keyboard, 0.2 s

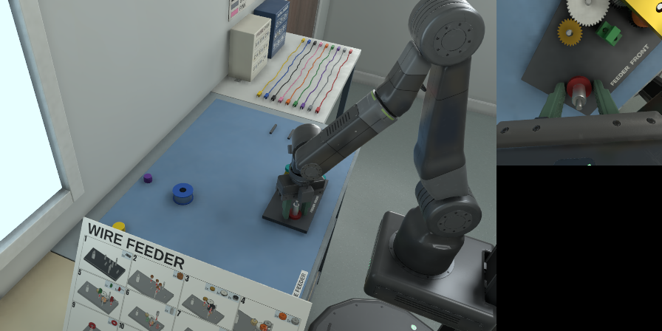R 180 803 780, 0 100 0, 96 0 30, 42. Base. Camera 1688, 4 64 77, 100 -7 0

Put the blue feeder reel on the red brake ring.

> a1 r5 z7
